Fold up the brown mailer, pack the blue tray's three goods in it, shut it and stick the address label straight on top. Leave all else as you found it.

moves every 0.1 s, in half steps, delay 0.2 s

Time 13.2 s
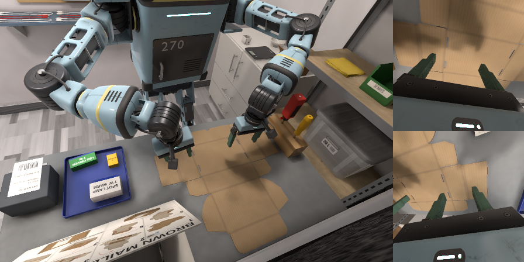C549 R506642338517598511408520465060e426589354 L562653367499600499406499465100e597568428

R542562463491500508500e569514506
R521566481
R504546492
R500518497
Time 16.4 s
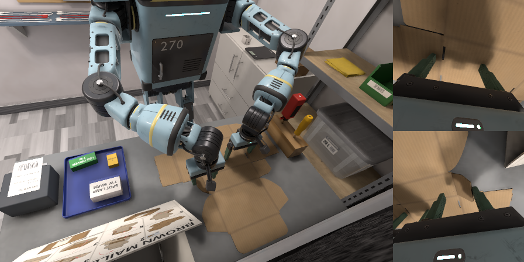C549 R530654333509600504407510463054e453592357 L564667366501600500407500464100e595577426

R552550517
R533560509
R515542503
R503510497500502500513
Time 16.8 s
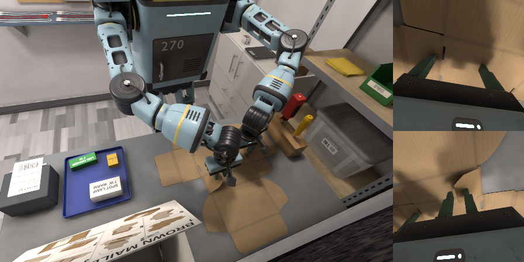C549 R541663338510599504408511463024e465596363 L564667366501600500407501464100e595577426

R495474494
R484440487501500502492
R468422480498500504500
R451430475496500508500
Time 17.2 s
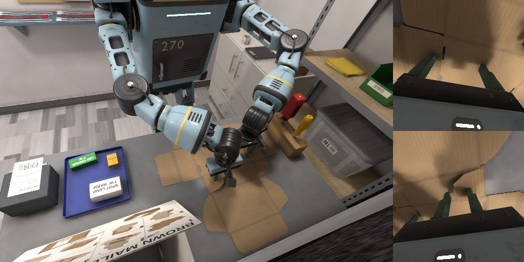C549 R540658337510599504407510464032e463594361 L564667366501600500407501464100e595577426

R441448468497500513500e460462476
R442462467496500514500e466466481
R464482478498500510500
R487494490
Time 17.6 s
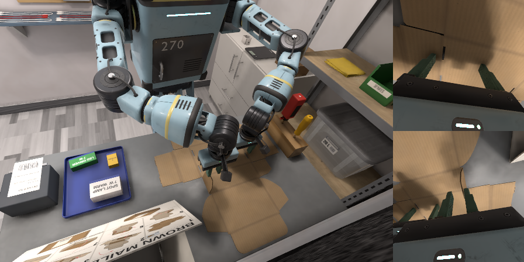C549 R528646332502600500407502464026e455586356 L564667366501600500407500464100e595577426

hold
hold
hold
hold
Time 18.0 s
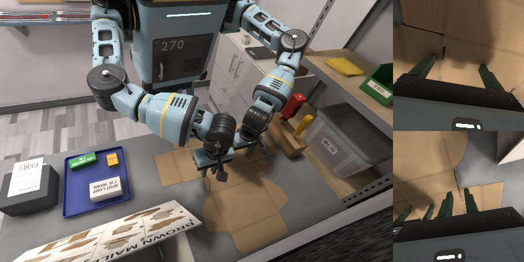C549 R526645331500600500407500464026e454586356 L564667366501600500407501464100e595577426

R503504495
R505506493
hold
hold
hold
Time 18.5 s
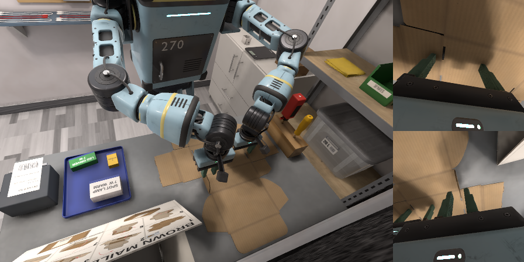C549 R527645331500600500407500464026e454586356 L564667366501600500407501464100e595577426

R503528495 L500504503e500494500
R503554495 L500482503
R503562497500498500500 L500478500
R503552500500498500474
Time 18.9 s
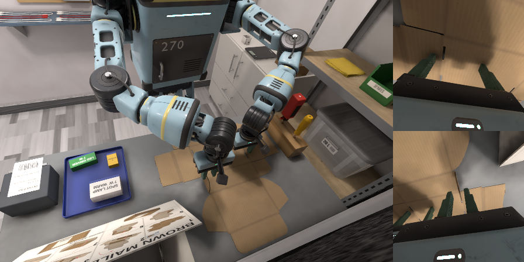C549 R527651330500600500407500464026e455589357 L564665366500600500407501464100e596575426

R500538503
R500518500
L500502500
R498506504 L498504504
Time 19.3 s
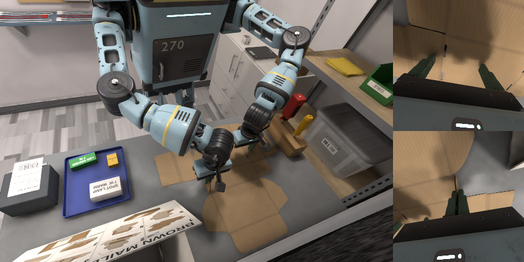C549 R528658330500600500407500463002e457592358 L564663366500600500407500464100e596574427

R491506520 L492504519
R485506535500502500500 L486504534
R480506545 L483502542
R481506546 L481502543
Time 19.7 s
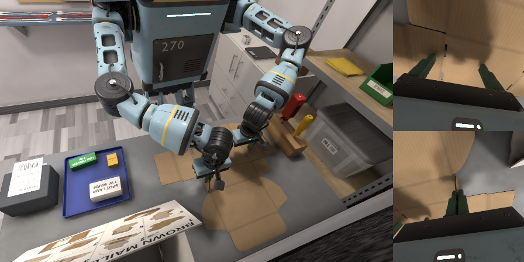C549 R526658333500600500407500464002e453592358 L563663370500600500407500464100e598573428

R481506546e471502493 L485502543e513486510
R483506542e475500494 L486504540
R487506526 L490502523
R493506511501500502528 L496504508
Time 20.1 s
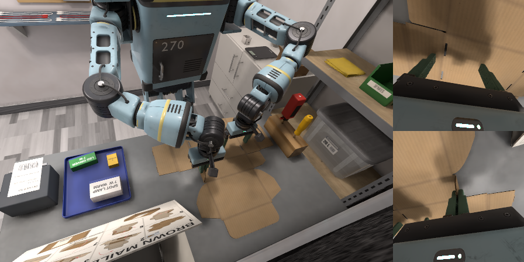C549 R523658342501600500407500464002e447593356 L559663379500600500407500464100e601570431

L498516501
R500502503 L500528500
R500468503 L500534500
R498436507 L500532500
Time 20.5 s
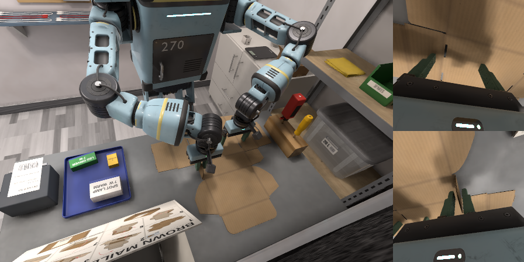C549 R522658344500600500407500464030e446593356 L559666380500600500407500464100e601572431

R497426505 L500530500
R498436507500496500530
R497458525496474495500
R495482551492452493500e474488493
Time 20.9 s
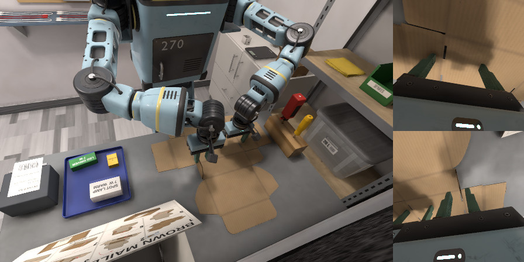C549 R521644346500600500407500463035e445587355 L559667380500600500407500464100e600572430

R493496565490440490500e472492494
R494498566490436490500
R494506569487436493500
R498512574485436494500
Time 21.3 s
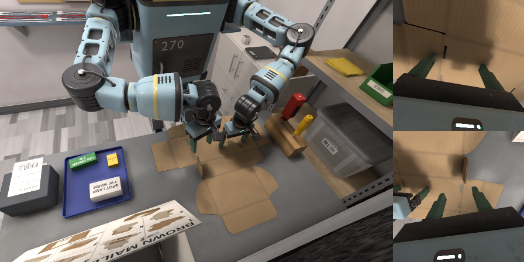C549 R520641359508600494430502429060e439585354 L559667380500600500407500464100e600572430

R500520580482438494500
R503526583478438495500
R504532584476438496500
R507534585476440496500e536512507
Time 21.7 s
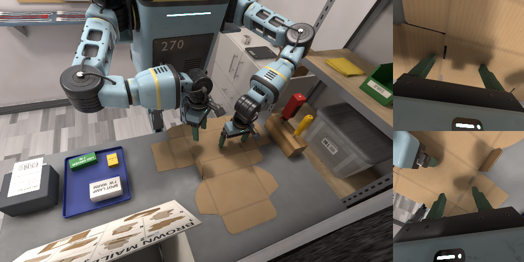C549 R519645376517598486469492405060e439588354 L559667380500600500407500464100e600572430

R507534585478440495500e542512507
R507532585478440495500e546514512
R504532579479444496500e548516515
R503526567482452497500
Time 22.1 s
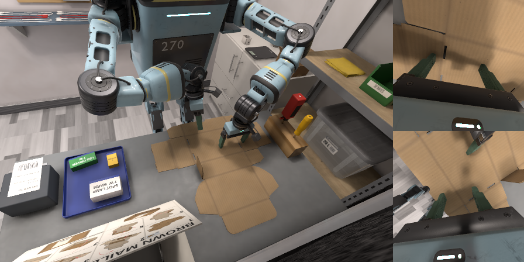C549 R521652395528594479513475404060e448591356 L559667380500600500407500464100e601572430

R501518540489470499500
R502506512
hold
hold
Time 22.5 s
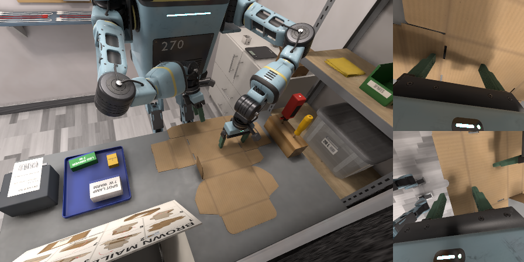C549 R521656405534591478534466413060e454593358 L559667380500600500407500464100e600572430

hold
hold
R502500496
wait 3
R504526492
R504548489
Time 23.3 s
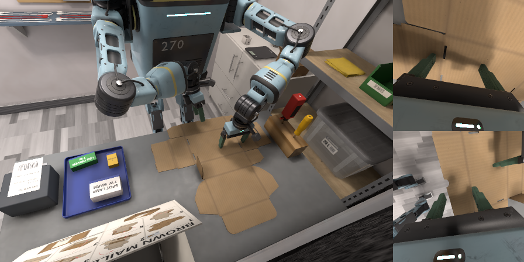C549 R521656405534591478534466412060e454593358 L559667380500600500407500464100e600572430

R503556487
R504544489
R504522486500500497500
R508492481502500496500
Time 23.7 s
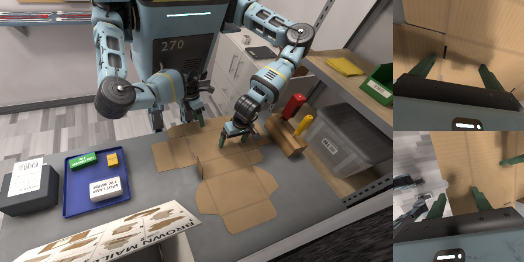C549 R522665403534591478534466412060e452598359 L559667380500600500407500464100e600572430

R510460474504498492500e476468483
R515438465504494486500e463452476
R523434446505494483500e453448476 L500532503501502502500
R532446428506496485492e451452481
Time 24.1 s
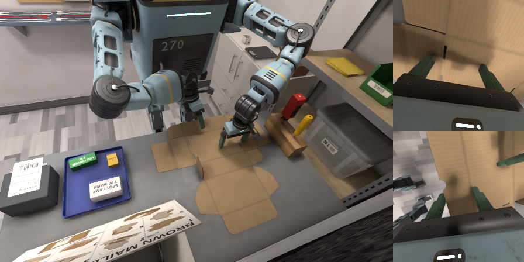C549 R522659400539590481534467412062e447593357 L559666379501600499407500463100e600572430

R536470414508500494500
R535492416514502502485
R531518424521502506500
R527540432525500508500
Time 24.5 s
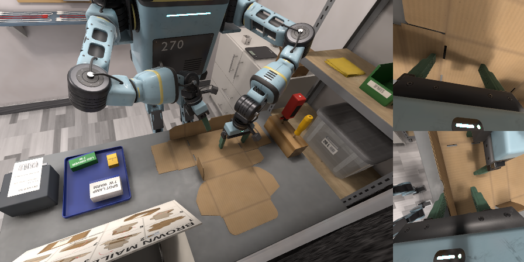C549 R528652386544589489535472410042e439585353 L559667379501600499407500463100e600572430

R518554449518500506500
R512556464508502504500
R509548472
hold
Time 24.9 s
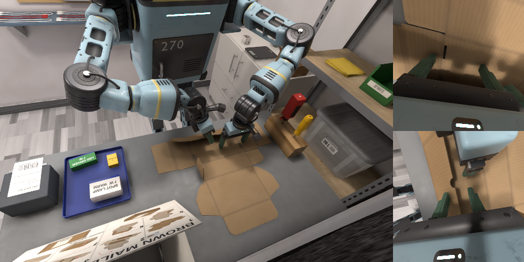C549 R531658378540591503536487407042e439586354 L559667379501600499407500463100e600573430

R505540481
R505532483493502501505
R501502492489502499500e503494497
R493472508486500498506
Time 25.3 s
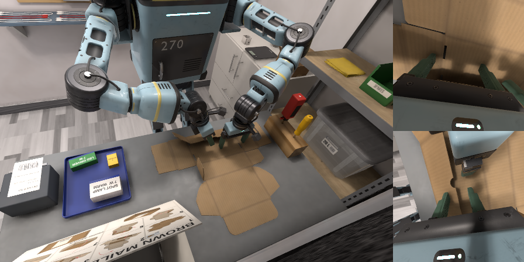C549 R532659376540592504536488407047e439587354 L559667379501600499407500463100e600573430

R482446522483500495500
R468434534482500494500
R447448543488500494500
R429464549494500499460
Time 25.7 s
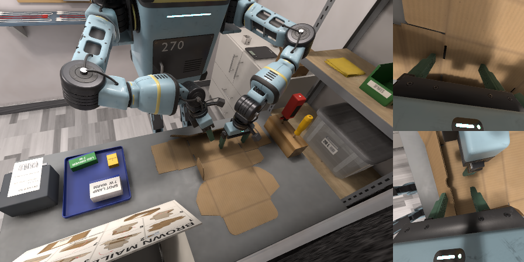C549 R528650381542591495535478409053e437582353 L559667379501600499407500463100e601572430

R418476545501502507460e458480498
R416482539504502515460e466474499
R425496525504502525465e482474499
R433506513506502533500
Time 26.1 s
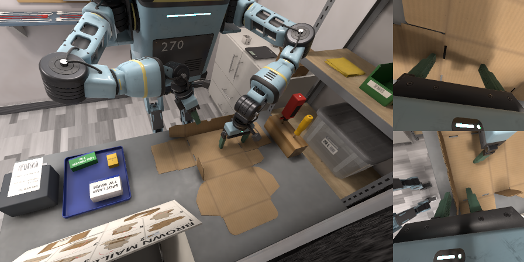C549 R511643391539592493535478409021e427577352 L559667379501600499407500463100e601572430

R440508505509504537500
R440510505509504537500
R441510504508504535500
R447508504506502533500
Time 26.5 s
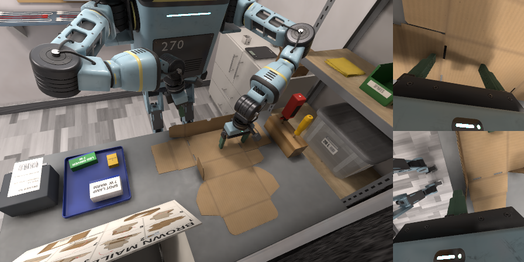C549 R498644394516599497536491407000e427573352 L559667379501600499407500463100e600572430

R468506502504502520500
R489504499502500509500
hold
hold
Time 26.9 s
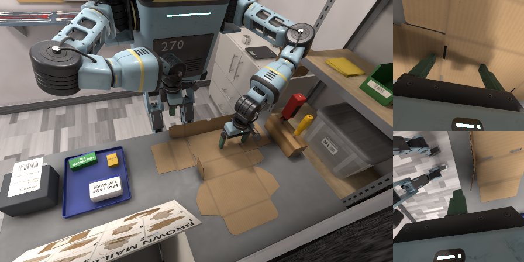C549 R490645395500600500536500407000e428572352 L559667379501600499407500463100e600572430

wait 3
R503502500
hold
hold
R502502496
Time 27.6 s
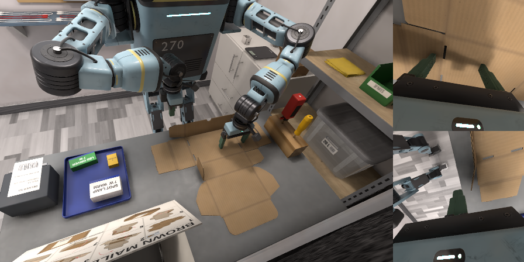C549 R490645395500600500536500407000e428572352 L559667379501600499407500463100e600572430

hold
R501520494493500498500
R498552491482500494500
R497578490473500489500
R499586493466498486500
R505572483470498488500e528550506
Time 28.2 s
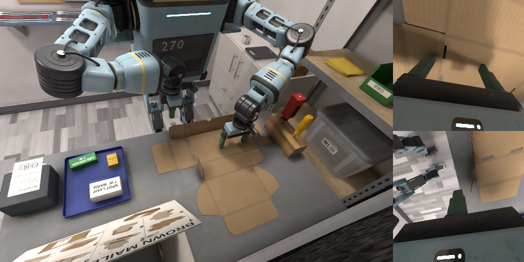C549 R490652394503600491536491407000e430578352 L559667379501600499407500463100e600572430

R514544460481498492500e508518504
R521518440492500496500e486492498
R522504431e479480496
R527494435503500500500e483474495
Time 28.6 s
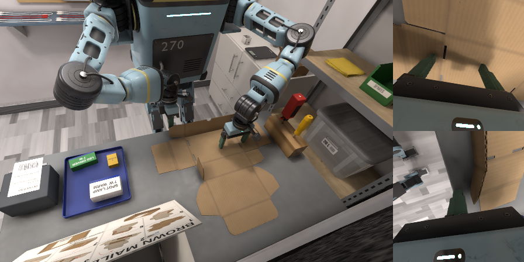C549 R491664388510596473536471411000e432584353 L559667379501600499407500463100e600572430

R536488440510500502500e495470497
R547488450518500506500
R555490463523500510500
R562494481527500511500
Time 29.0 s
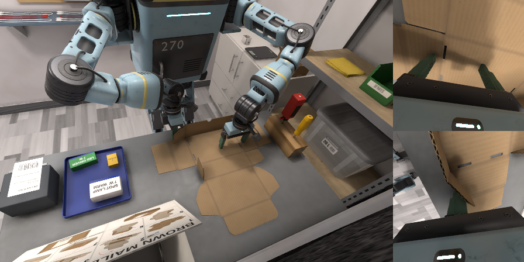C549 R497663375509597477536476410000e431578353 L559667379501600499407500463100e600572430

R566500498530500512500
R566504518527500511500
R559508535522500508500
R546510545515500506500
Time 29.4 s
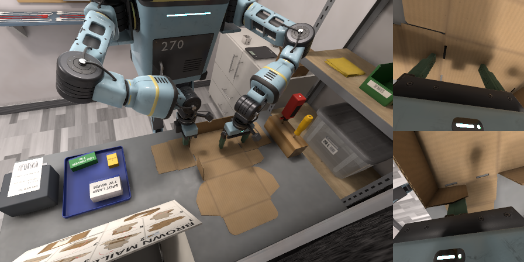C549 R510662373501600497537497407000e443579353 L559667379501600499407500463100e600572430

R529514546
R516510536e525504506
hold
R499498486
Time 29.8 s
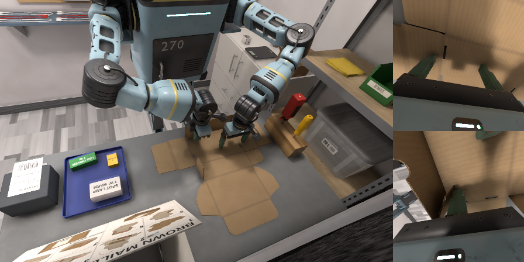C549 R518664382497600506537507407000e452582355 L559667379501600499407500463100e600572430

R494492451
R508492434496500498500
R539496437492500496500
R548500451491500495540
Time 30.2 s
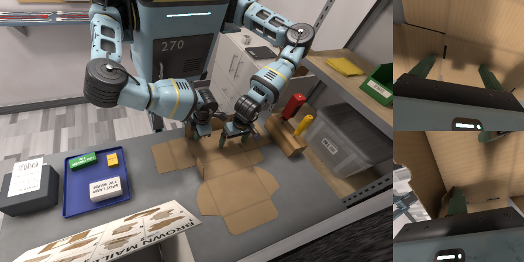C549 R518663377497600506536506407000e450581354 L559667379501600499407500463100e601572430

R525506464493500498540
R497508474497500500540
R485508479499500498540e486494496
R486514483499500498540 L501512504
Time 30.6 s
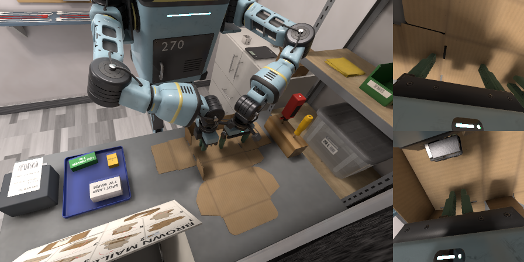C549 R524663368500600500537500407027e453581355 L559667379501600499407500463100e600572430

R491522489500500500540 L502480506
R496528495501500502537 L507444512501504502460e517460517
R500528500 L513414523500502500460e524440530
R498532504 L515418544500500500460e534442542
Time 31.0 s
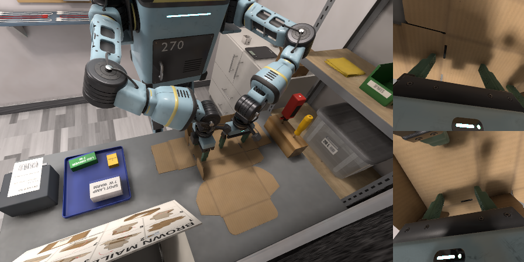C549 R522666365500600500537500407084e451582355 L559664380500600500407500464100e602569432

L519436565501500502460e541454554
L521450580501502502460
L521460586502500499460
L514478594502500499460
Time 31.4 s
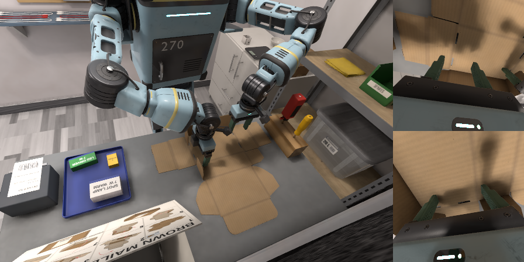C549 R522666364500600500537500407099e451582355 L563647390500600499407500464047e611557443

L504498594
L500510592e527498553
L498514584e524500545
L499510560e515502531
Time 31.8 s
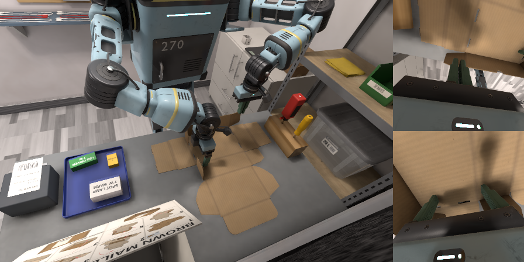C549 R522666364500600500537500407099e451582355 L565643411500600499407500464000e619555456

L500506528
hold
hold
hold
